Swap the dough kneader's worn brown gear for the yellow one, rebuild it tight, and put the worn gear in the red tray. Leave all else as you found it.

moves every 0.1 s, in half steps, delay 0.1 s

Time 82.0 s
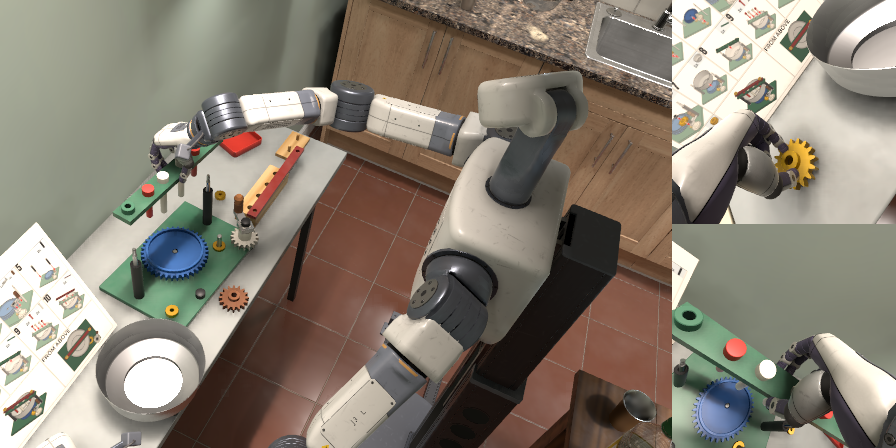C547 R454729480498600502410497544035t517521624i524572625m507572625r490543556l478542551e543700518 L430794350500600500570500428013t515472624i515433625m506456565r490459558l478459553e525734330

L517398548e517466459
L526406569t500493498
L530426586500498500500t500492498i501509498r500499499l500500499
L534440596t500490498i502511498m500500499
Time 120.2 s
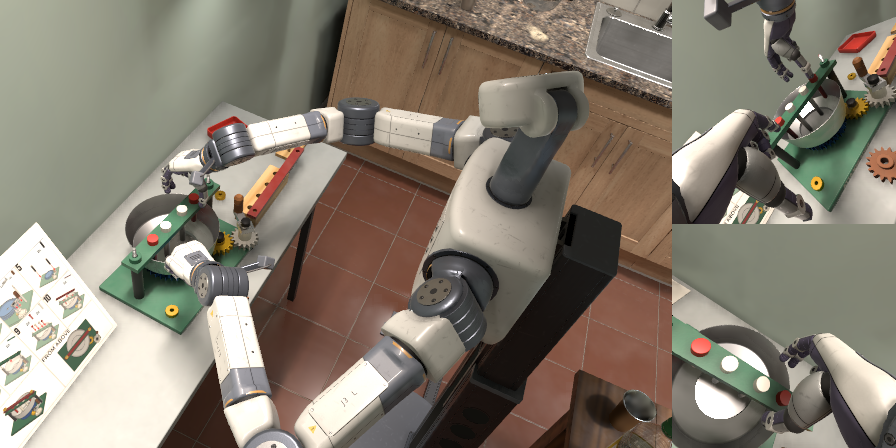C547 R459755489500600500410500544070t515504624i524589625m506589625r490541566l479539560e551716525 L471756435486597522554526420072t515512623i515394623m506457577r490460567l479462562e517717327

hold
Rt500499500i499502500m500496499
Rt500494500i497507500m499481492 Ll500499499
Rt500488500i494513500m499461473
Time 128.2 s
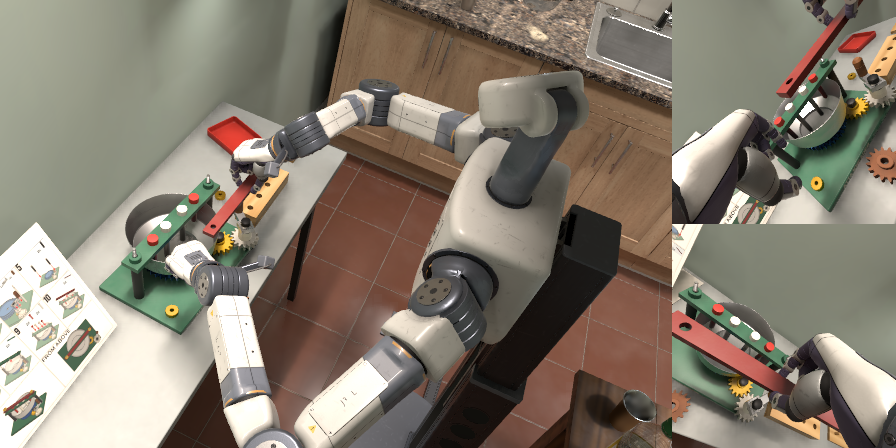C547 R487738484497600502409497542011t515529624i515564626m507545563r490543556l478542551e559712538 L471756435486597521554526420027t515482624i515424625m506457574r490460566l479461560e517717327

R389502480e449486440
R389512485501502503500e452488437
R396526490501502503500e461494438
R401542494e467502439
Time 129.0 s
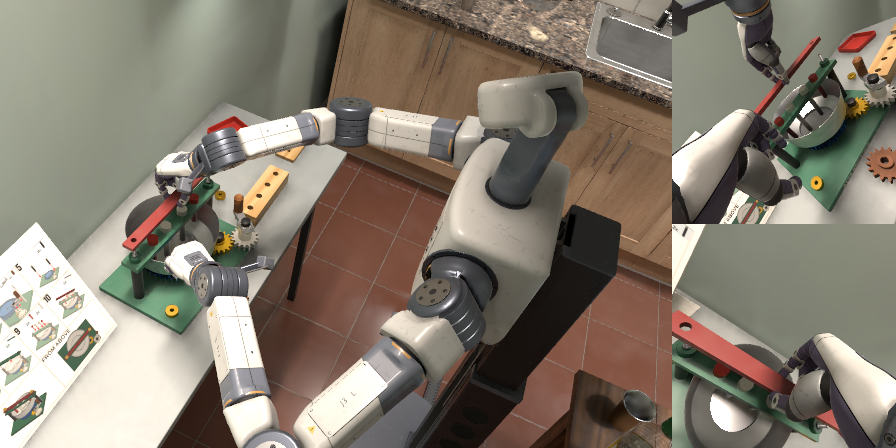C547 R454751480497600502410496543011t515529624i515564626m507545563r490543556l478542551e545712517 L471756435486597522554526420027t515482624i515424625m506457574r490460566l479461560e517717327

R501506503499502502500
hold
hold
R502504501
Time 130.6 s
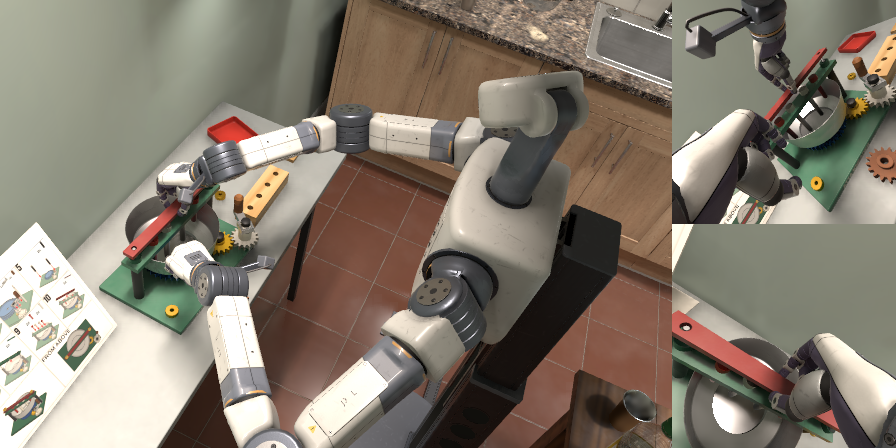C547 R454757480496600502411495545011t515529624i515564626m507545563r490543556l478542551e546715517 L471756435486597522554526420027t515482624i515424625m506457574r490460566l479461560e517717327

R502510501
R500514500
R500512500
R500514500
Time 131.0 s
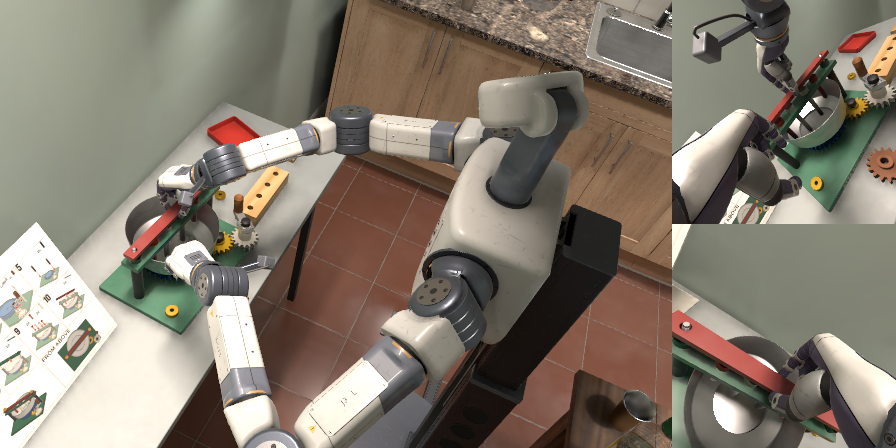C547 R454759480496600502411495545011t515529624i515564626m507545563r490543556l478542551e547717517 L471756435486597522554526420027t515482624i515424625m506457574r490460566l479461560e517717327

R500514500t502514496i502486496
Rt500505499i500495499
R501502498t500499500i500501500
Rt500497500i500503500
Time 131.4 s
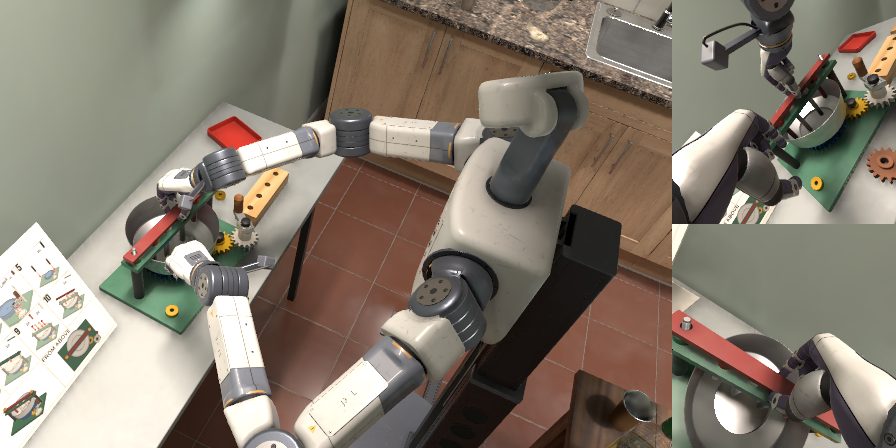C547 R454761480495600502411495545012t515528625i515566626m507545563r490543556l478542551e547718517 L471756435486597522554526420027t515482624i515424625m506457574r490460566l479461560e517717327

Rt500495500i500505500
Rt500491500i500508500m500499505r500500503l501498502
Rt500494500i500506500m500498507r500499504l500499503
Ri500503500m500498507r500498507l501498505
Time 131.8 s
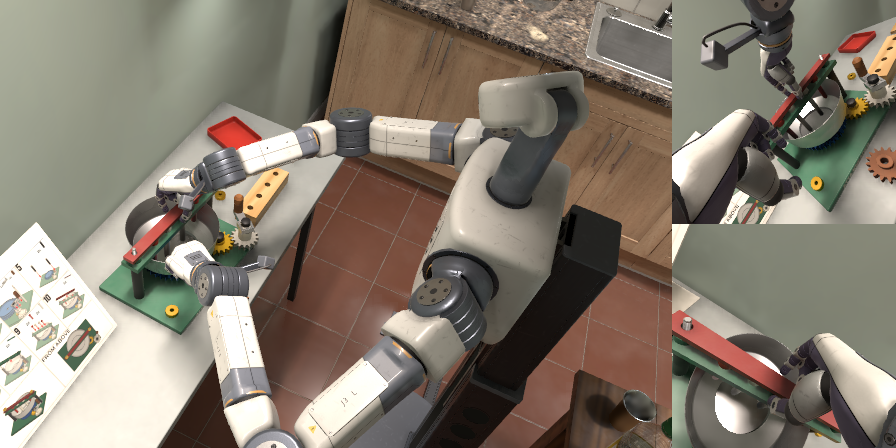C547 R454761480495600502411495545023t515521625i515573626m507544567r490542559l478541553e547718517 L471756435486597522554526420027t515482624i515424625m506457574r490460566l479461560e517717327

Rm500500506r500499504l500499503
Rm500500504r500501503l501498503
R500496500t500498500i500502500m500500503r500500502l501499503 L499504502500498500500
R500478500r500500502 L491524505497490497500
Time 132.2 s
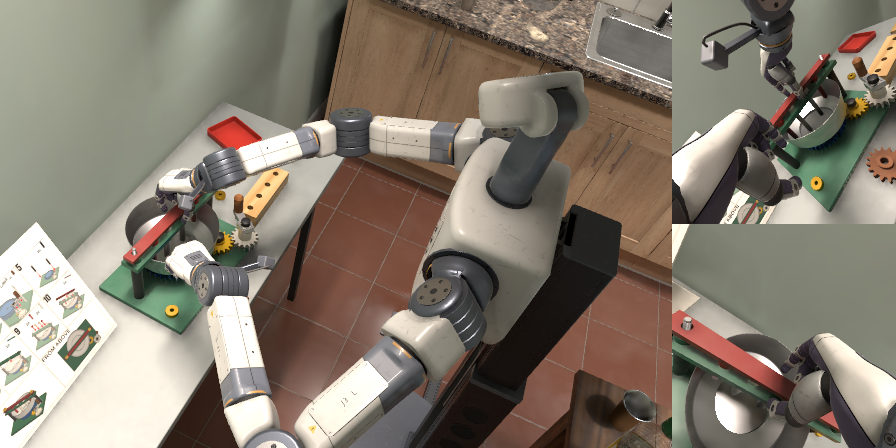C547 R454761480496600502411495545025t515519624i515575626m507543573r490541564l479539558e547717517 L471757436486597521555526420027t515482624i515424625m506457574r490460566l479461560e517718327

R502454505500496500500 L484548508492480492500
R506432522500492500500r500500501l500500501 L477566510489472489500
R512422544501486498500r500499501e514462551 L474572511490468487500
R522432572501484498500e528466570 L474574511490466487500
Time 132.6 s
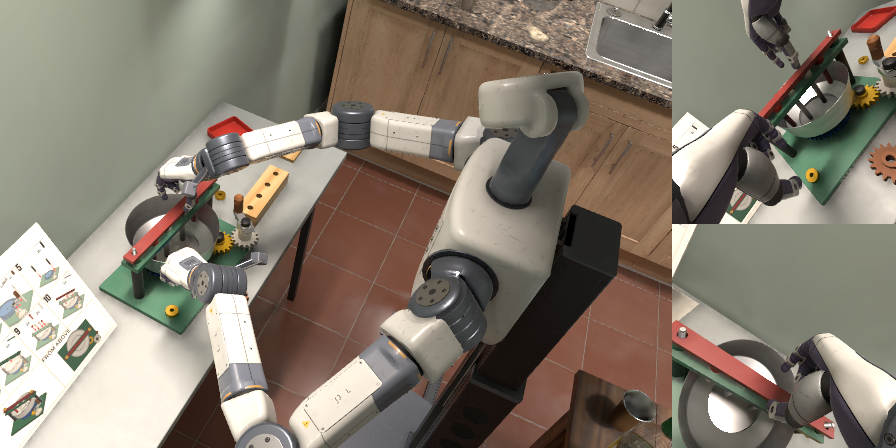C547 R456749484496600502409495540026t515518624i515576626m507543574r490541565l479538559e548712523 L467768437490599514569517429027t515482624i515424625m506457574r490460566l479461560e515725334

R529458592499482497500e544480581 L476574512487468488500
R535488603499482497500e557498582 L476574512487468488500
R534510602499482497500e562506575 L474572511489468489500
R532532600501484498500 L475566509490472492500
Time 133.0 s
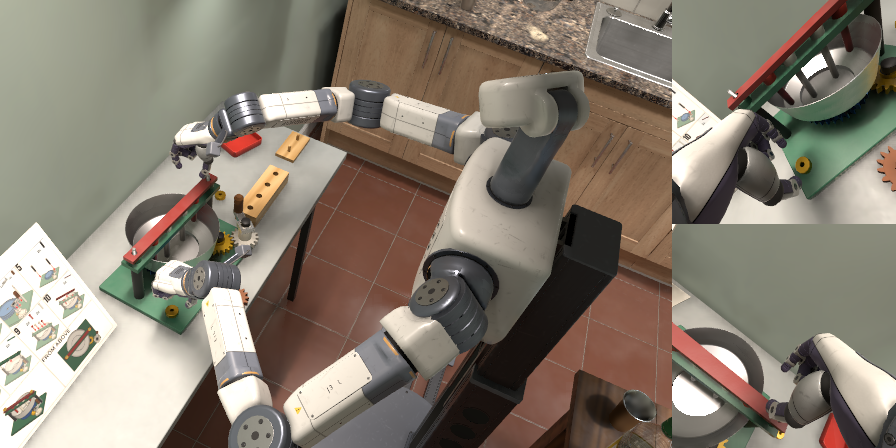C547 R462745504497600501404497528026t515518624i515576626m507543574r490540566l479538559e558710539 L462784439497600504584505446027t515482624i515424625m506457574r490460566l479461560e514734345

R531546597501484498500 L480556507490476492500
R531558588499482497500 L488532504493486495500
R527568582498482499500 L495512502498494499500
R524580573498484499500
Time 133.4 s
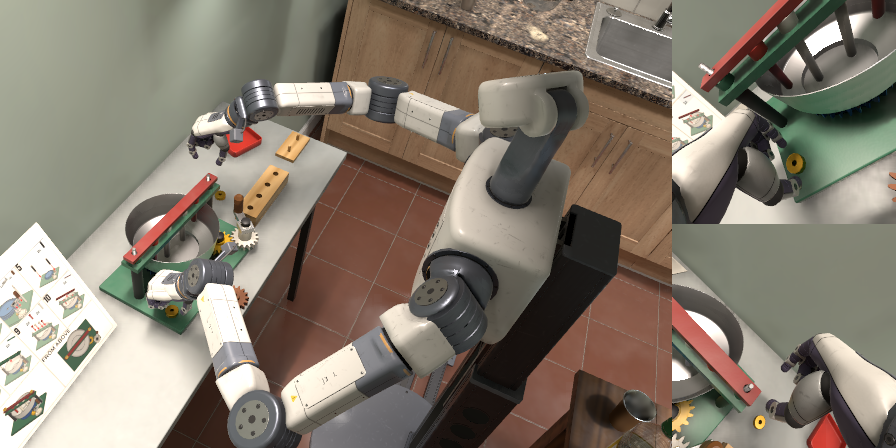C547 R468756523498600501401498516026t515518624i515576626m507543574r490540566l479538559e571715548 L459791440500600500590500456027t515482624i515424625m506457574r490460566l479461560e513738352

R522588563501484498500
R517596553501484498500e530526510
R514602545501482498500e523528503 L500500500e496494498
R510606532500482500500e512534492
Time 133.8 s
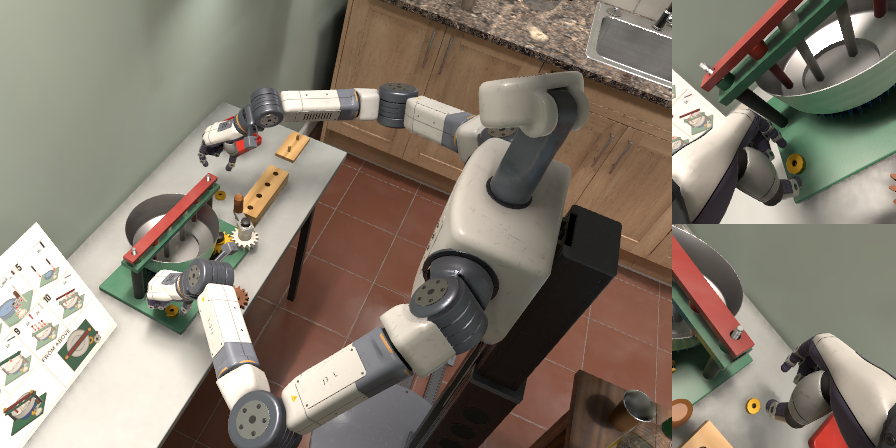C547 R472775534499600500400499504026t515518624i515576626m507543574r490540566l479539559e577721551 L459792440500600500590500456027t515482624i515424625m506457574r490460566l479461560e513738351

R508606523500484500500e504536484
R505594513500486500500
R502570505500490500500
R499540502500494500500
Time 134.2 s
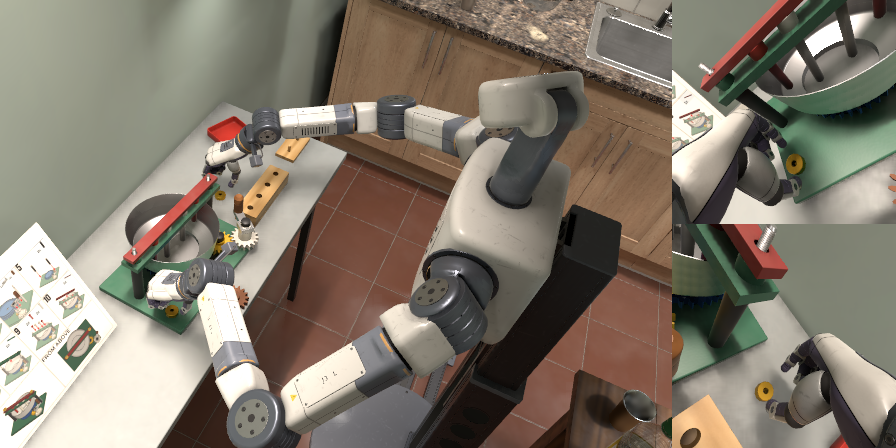C547 R473794537500600500400500494026t515518624i515576626m507543574r490540566l479538559e577728547 L459791440500600500590500456027t515482624i515424625m506457574r490460566l479461560e513737351

hold
R500500500
R502500501
hold
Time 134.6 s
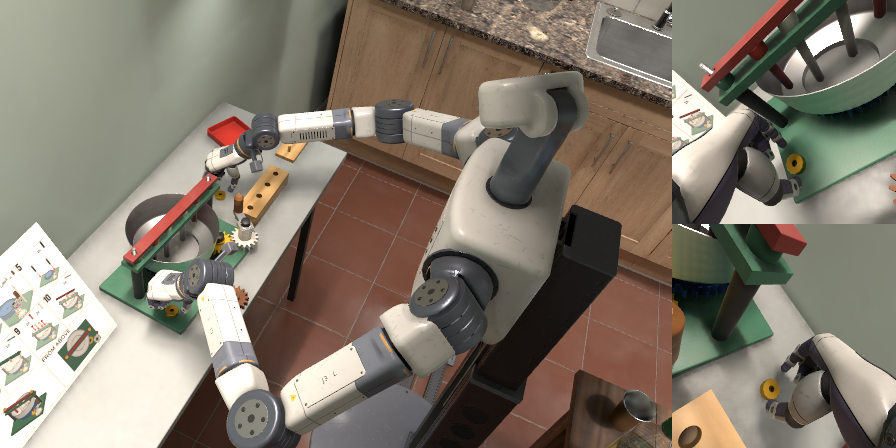C547 R473796537500600500400500493026t515518624i515576626m507543574r490540566l479538559e577728546 L459791440500600500590500456027t515482624i515424625m506457574r490460566l479461560e513737351

hold
hold
L498500499
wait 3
R500514500t500503499i500495499 L501516498t500498500i500502500l500500499
R502528501t500508499i501490498m500500498r500500499l500501499 L499528497t501493499i501507499m500500498r500500499l500500498
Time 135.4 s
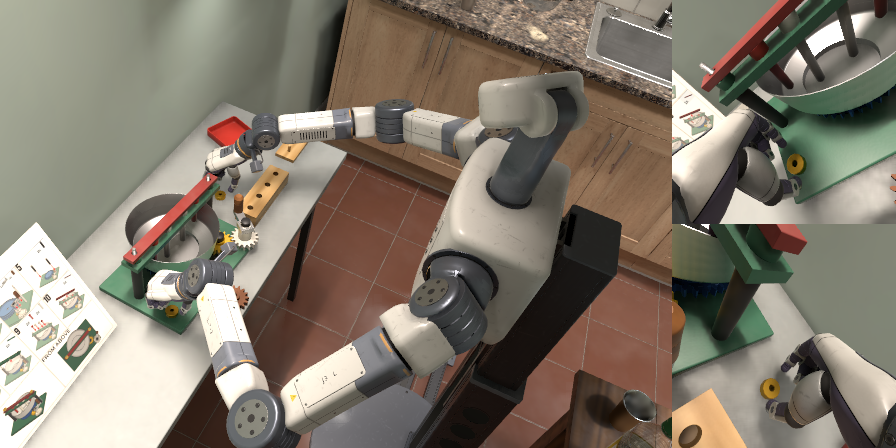C547 R473796537500600500400500493025t515519624i515575626m507543574r490540566l479538559e577729546 L459792439500600500590500456026t515482624i515424625m506457574r490460566l479461560e513737351

R503532499t500503500i500496500m500501500r500500501l500501500 L501532498t500498500i500502500m500499500r499500500l500500499
R500522500t500507499i500494499m500500499r500500499l500501499 L499522502t500493499i500506499m500500498r500500499l500500499
R501514498t499497501i499504501m500500502r500500501l501500501 L500514500t500500501i500501500m500500501r500500501l500500501
Lt500494499i500506499m500500499r500500499l501500499
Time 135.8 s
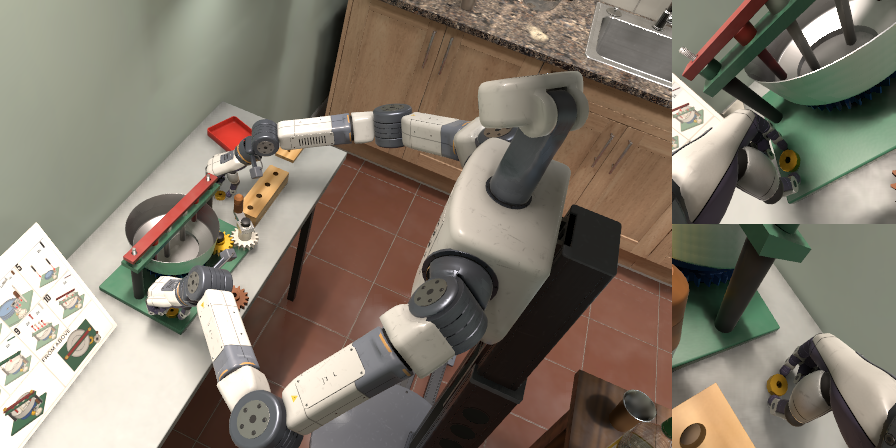C547 R474802537500600500400500493016t515525624i515568625m507543573r490540565l478539559e577731545 L459797439500600500590500456018t515476624i515430624m506457573r490460565l478461559e514739352

Rt500496501 Lt500503501i500497501m500500501r500500501l501500501
Rt500505500i500495500 Lt500497501i500502501
Rt500507500
Ri500494500 Lt500495500i500504500
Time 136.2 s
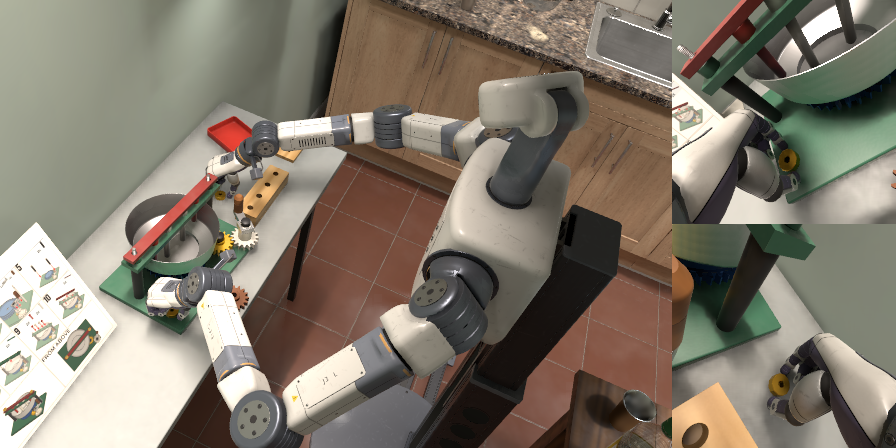C547 R474802537500600500400500493015t515525625i515568626m507543575r490540566l479539559e577731544 L459797439500600500590500456016t515475625i516431625m506457574r490460566l479461560e514739352

Rt500505500i500494500 Lt500494500i500505500
Rt500503499i500497499 Lt500494500
Rt501508498i501492498m500500498r500500498l500500499 Lt500497499i500502499
Rt501514496i502487496m500500497r500500497l500500497 Lt500493498i500508498m500500499r500500498l500500499
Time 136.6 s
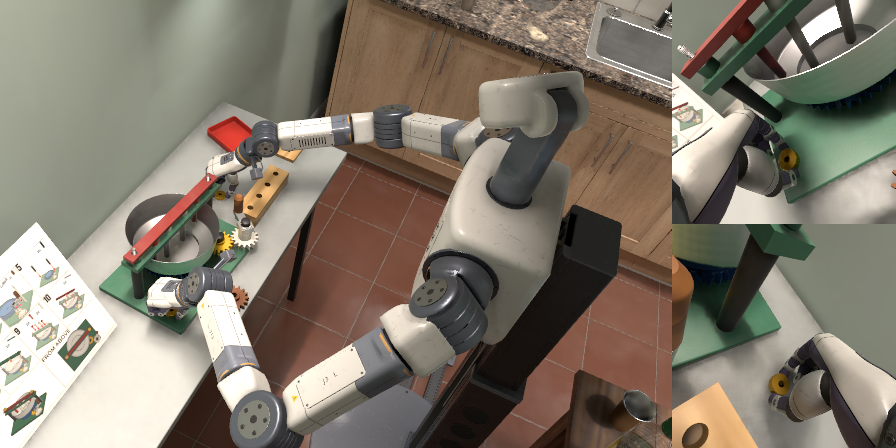C547 R474802537500600500400500493013t515527625i515566626m507543574r490540566l479539559e577731545 L459797439500600500590500456012t515472625i516432626m506457574r490460566l479461560e514739352

Rt501515496i502486496m500500497 Lt501487496i501513496m500500497r500500497l500500497
Rt501515496i502485496m500500497r500500497l501500497 Lt501486496i502514496
Rm500500497r500500497 Lt501485496i502514496m500500497r500500497l501500497
Rm500500497l501501498 Li502514496m500500497r500500497
